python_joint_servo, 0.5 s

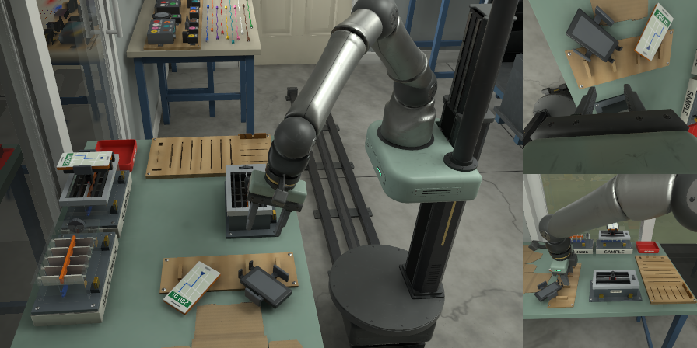R joints -42 41 11 77 -22 56 -23, 496 462 953, 24 -1 -97, 97 -10 24, 51. Torso joints 488. Base. Camera 571 1276 1674, -7 -81 -58, -100 8 1
arm.servo_j([-0.738, 0.717, 0.193, 1.338, -0.389, 0.975, -0.398])
arm.gripper.move(0.051)
torso.move(0.488)
base.move(0.000, 0.000, 0.000)

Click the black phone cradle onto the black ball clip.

arm.servo_j([-0.751, 1.038, 0.385, 0.791, -0.417, 1.342, -1.104])
